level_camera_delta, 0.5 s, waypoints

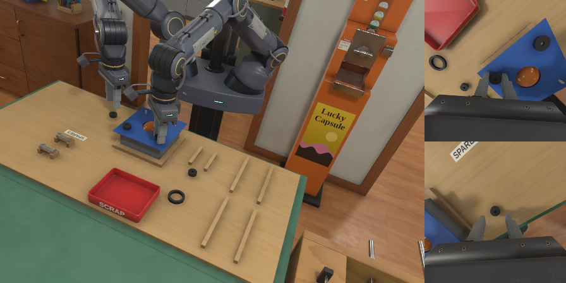R -219 560 898, 0 100 0, -62 0 78, 40. L -50 539 721, 0 100 1, -40 -1 91, 24. Base. Camera 634, 11 59 80, 98 -18 0

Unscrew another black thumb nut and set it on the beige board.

R500500500500501500500 L500494500499447500476 B500500500
